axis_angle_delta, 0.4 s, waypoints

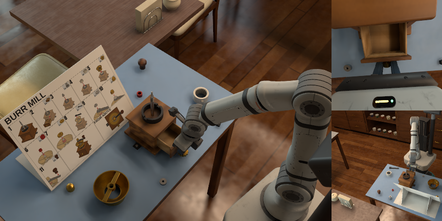R 406 160 31, 19 3 -98, 16 -99 1, 19. Camera -115 705 1245, 45 -40 -80, -65 -76 1

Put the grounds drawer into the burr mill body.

position: 5.2 0.8 -0.1; rotation: 0.09 -0.99 -0.09 0.2; gripper: 0.9
